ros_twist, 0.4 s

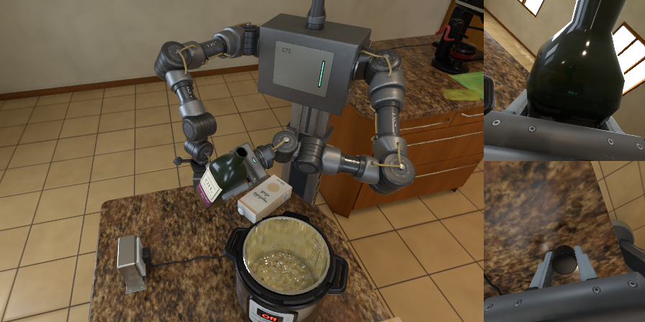R 560 -158 69, 0 0 -100, -86 -50 0, 36. L 683 5 320, 85 -50 -16, -39 -81 44, 82. Camera 1134 350 908, -63 -38 -67, -51 86 0

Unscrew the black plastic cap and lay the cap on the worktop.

right_twist: {linear: {x: -0.002, y: -0.002, z: -0.106}, angular: {x: -0.01, y: 0.01, z: -0.04}}
right_gripper: {position: 0.001}
left_twist: {linear: {x: 0.021, y: 0.115, z: -0.011}, angular: {x: -0.57, y: 0.37, z: 0.08}}
left_gripper: {position: 0.072}
